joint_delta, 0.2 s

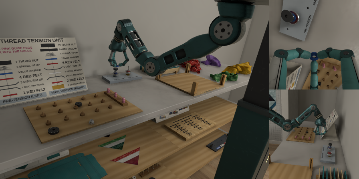R joints -12 48 86 -14 -97 -164, 627 89 125, 0 0 -100, -98 19 1, 20, tips 0 -18 136, 16 9 136, -16 9 136. Torso joints 613. Base. Camera -267 725 431, 69 -62 -37, -63 -77 9

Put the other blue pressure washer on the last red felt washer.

R554535420500544512485t500502499i495497497m505497496 B500500500
